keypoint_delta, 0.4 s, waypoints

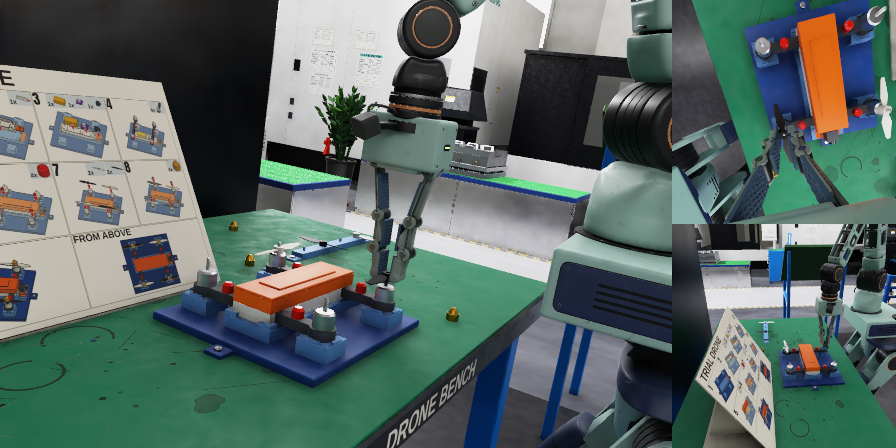R 94 198 742, 0 100 0, -86 0 51, 13. Base. Camera 287, 3 21 98, 99 -13 0

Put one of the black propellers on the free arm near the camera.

R500509500495500503503500498 B500500500
